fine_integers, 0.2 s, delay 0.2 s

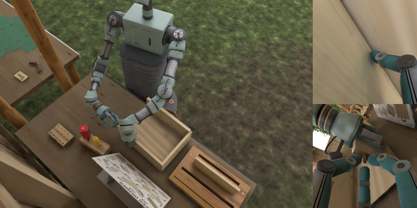R 599 40 878, 32 94 -9, -3 -8 -100, 13, tips 0 -15 147, 12 7 146, -13 7 147. L 644 157 809, 0 0 -100, -95 32 0, 7, tips 0 17 145, 4 -8 141, -5 -8 141. Base. Camera 1071 500 2141, -48 -19 -86, -40 91 2
59897,4014,87815,-16437,2679,-2479,1317,0,-1474,14668,1241,708,14617,-1295,700,14691,64354,15693,80869,18320,-25510,21,717,0,1678,14543,408,-769,14070,-529,-761,14117,0,0,0

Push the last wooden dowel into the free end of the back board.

59802,3288,87371,-16445,2685,-2465,1313,0,-1470,14672,1289,757,14620,-1292,683,14699,64102,15702,79320,18335,-25471,-11,4656,0,-2469,10999,-2990,1737,9667,2971,1744,9712,6,-15,4
